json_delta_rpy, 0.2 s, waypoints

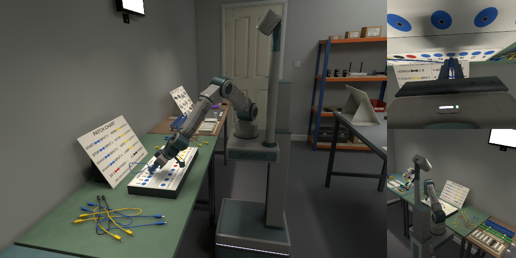R 508 517 77, 71 0 -70, -3 100 -3, 11. Base. Camera 32 1477 639, 24 -92 -32, -97 -24 -5

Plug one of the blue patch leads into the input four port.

{"arm": {"position": {"x": -1.4, "y": 5.8, "z": -4.0}, "rotation": {"roll": 0.5, "pitch": 0.6, "yaw": 0.4}, "grip": 0.06}}
